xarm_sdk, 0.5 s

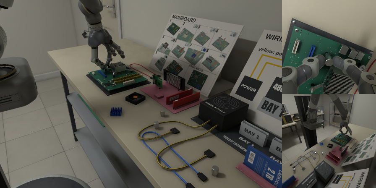R 502 221 59, 15 6 -99, 91 37 16, 11, tips 0 -19 176, 30 103 172, 0 16 178, -30 103 172. Camera 143 -760 434, 44 76 -47, 86 -51 -2
arm.set_servo_cartesian([502.1, 221.5, 59.2, 170.6, 0.0, 112.3])
arm.set_gripper_position(63)
arm.move_thumb(0.0, -19.0, 175.8)
arm.move_index(30.3, 103.5, 171.7)
arm.move_middle(0.0, 15.5, 177.5)
arm.move_ring(-30.3, 103.3, 171.9)

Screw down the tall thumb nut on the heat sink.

arm.set_servo_cartesian([502.4, 223.3, 59.3, 170.1, 0.0, 94.3])
arm.set_gripper_position(81)
arm.move_thumb(0.0, -21.2, 175.8)
arm.move_index(30.3, 104.0, 171.9)
arm.move_middle(0.0, 17.9, 177.6)
arm.move_ring(-30.3, 103.5, 171.1)
